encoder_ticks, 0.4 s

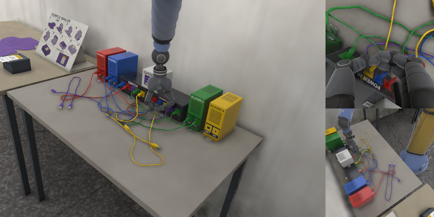R joints 65 78 -100 80 -56 -4 9, 556 -829 48, -1 -8 -100, 12 99 -8, 0, tips 0 -10 159, 15 5 159, -15 6 161. Torso joints 919. Base. Camera -518 -732 673, 86 -9 -50, -4 -99 11
2785,2933,916,2954,1407,2002,2153,0,0,-10,159,15,5,159,-15,6,161,919,0,0,2048

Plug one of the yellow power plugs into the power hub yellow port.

2774,2948,916,2987,1455,1947,2166,0,0,-7,157,15,4,158,-15,3,159,919,0,0,2048
